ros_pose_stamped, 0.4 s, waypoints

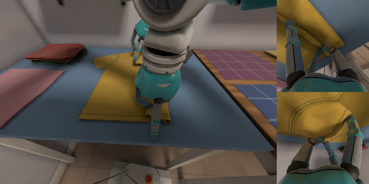R 597 84 857, 20 41 -89, -9 91 40, 0, tips 0 -5 124, 76 0 122, 0 8 123, -75 0 122. L 307 -2 829, 9 1 -100, 10 -100 0, 0, tips 0 4 125, 84 0 118, 0 -9 123, -75 0 122. Base. Head 9 46. Camera 157 12 1029, 69 10 -72, 15 -99 0
right_pose: {position: {x: 0.5970, y: 0.0844, z: 0.8569}, orientation: {x: -0.024, y: 0.972, z: 0.207, w: 0.108}}
right_gripper: {position: 0.0000}
right_thumb: {thumb_x: 0.0000, thumb_y: -0.0054, thumb_z: 0.1243}
right_index: {index_x: 0.0757, index_y: 0.0000, index_z: 0.1216}
right_middle: {middle_x: 0.0000, middle_y: 0.0077, middle_z: 0.1233}
right_ring: {ring_x: -0.0753, ring_y: 0.0000, ring_z: 0.1217}
left_pose: {position: {x: 0.3065, y: -0.0025, z: 0.8287}, orientation: {x: -0.998, y: -0.049, z: -0.043, w: 0.002}}
left_gripper: {position: 0.0000}
left_thumb: {thumb_x: 0.0000, thumb_y: 0.0035, thumb_z: 0.1245}
left_index: {index_x: 0.0842, index_y: 0.0000, index_z: 0.1181}
left_middle: {middle_x: 0.0000, middle_y: -0.0094, middle_z: 0.1227}
left_ring: {ring_x: -0.0749, ring_y: 0.0000, ring_z: 0.1223}
base: {forward: 0.0000, left: 0.0000, turn_left: 0.000}
head: {pan: 0.151, tilt: 0.801}

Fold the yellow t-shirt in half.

right_pose: {position: {x: 0.5957, y: 0.0994, z: 0.8424}, orientation: {x: -0.016, y: 0.963, z: 0.247, w: 0.111}}
right_gripper: {position: 0.0002}
right_thumb: {thumb_x: 0.0000, thumb_y: 0.0216, thumb_z: 0.1042}
right_index: {index_x: 0.0758, index_y: 0.0000, index_z: 0.1210}
right_middle: {middle_x: 0.0000, middle_y: -0.0265, middle_z: 0.0942}
right_ring: {ring_x: -0.0755, ring_y: 0.0000, ring_z: 0.1211}
left_pose: {position: {x: 0.3056, y: 0.0027, z: 0.8233}, orientation: {x: -0.998, y: -0.049, z: -0.036, w: 0.001}}
left_thumb: {thumb_x: 0.0000, thumb_y: -0.0239, thumb_z: 0.1036}
left_index: {index_x: 0.0840, index_y: 0.0000, index_z: 0.1185}
left_middle: {middle_x: 0.0000, middle_y: 0.0233, middle_z: 0.0960}
left_ring: {ring_x: -0.0748, ring_y: 0.0000, ring_z: 0.1224}
base: {forward: 0.0001, left: 0.0000, turn_left: 0.000}
